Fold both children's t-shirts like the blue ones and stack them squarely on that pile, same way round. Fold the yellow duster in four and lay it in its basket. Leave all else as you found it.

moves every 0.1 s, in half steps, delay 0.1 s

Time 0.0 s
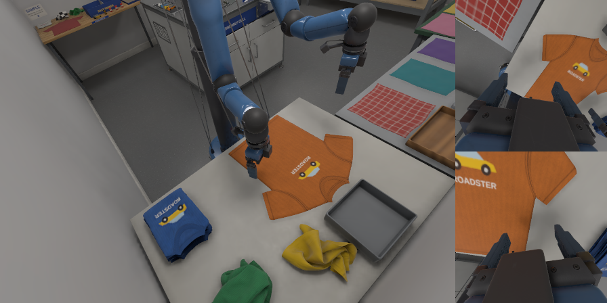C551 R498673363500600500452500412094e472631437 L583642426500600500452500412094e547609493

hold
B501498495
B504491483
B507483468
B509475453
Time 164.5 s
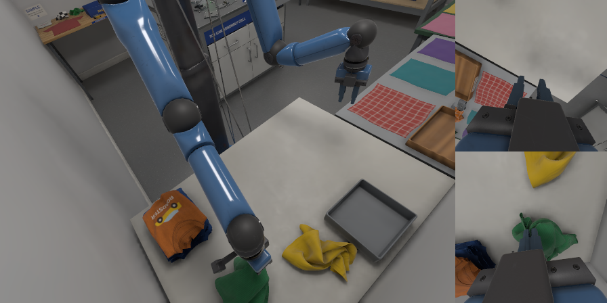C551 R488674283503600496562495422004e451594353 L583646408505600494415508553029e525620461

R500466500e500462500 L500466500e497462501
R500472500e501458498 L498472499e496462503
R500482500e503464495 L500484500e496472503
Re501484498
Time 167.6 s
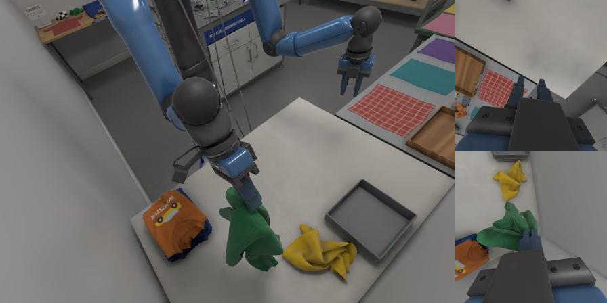C551 R493604296532585458553447433004e443603374 L583639408505600494415508553029e525611462

R516436531483500485500
R515438532484500487500
R515438532484500487500
R516440535484498487500
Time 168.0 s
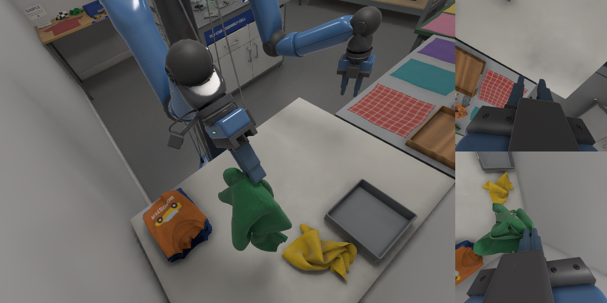C551 R497590303541575448546434441004e443604378 L583639408505600494415508553029e525611462

R515442540486500488500
R516442542488500489500
R518442543488500489500
R519444546486500488500
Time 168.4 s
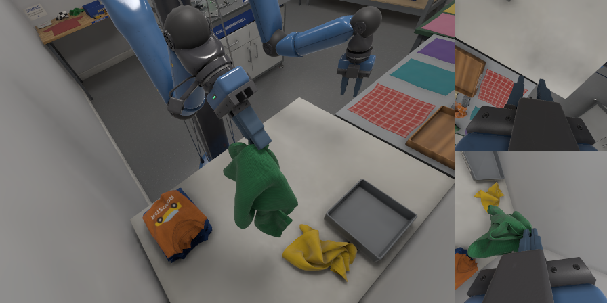C551 R500577311547565440540424449004e445605381 L583639408505600494415508553029e525611462

R519446550486500488500
R519450550488500489500
R521454551488500489500
R520458553487500491500
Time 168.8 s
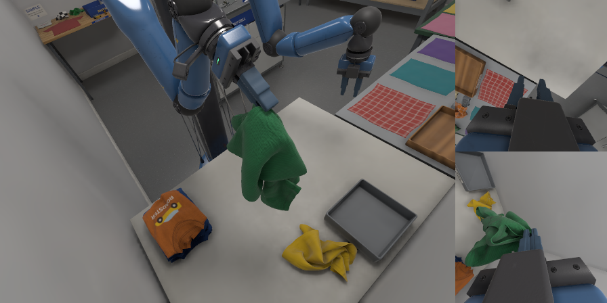C551 R505565322552554434533416457004e449605385 L583639408505600494415508553029e525611462

R521460556487498491500
R519466555489498490500
R518472552492500494500
R515478541494500495500
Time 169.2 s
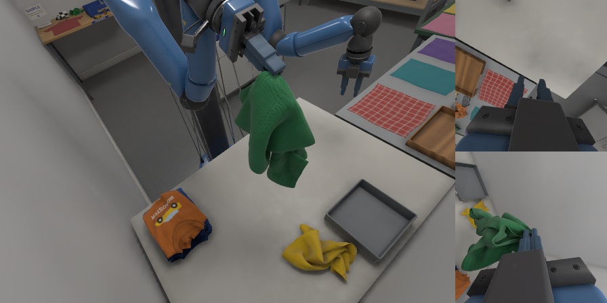C551 R510557334556544429527410466004e452606391 L583639408505600494415508553029e525611462

R512484529496500495500
R508492515
R502498505498500499500
hold
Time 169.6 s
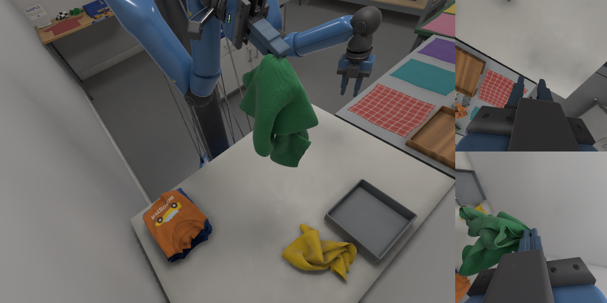C551 R512554340556541428525409468004e455605395 L583639408505600494415508553029e525611462

hold
hold
hold
hold
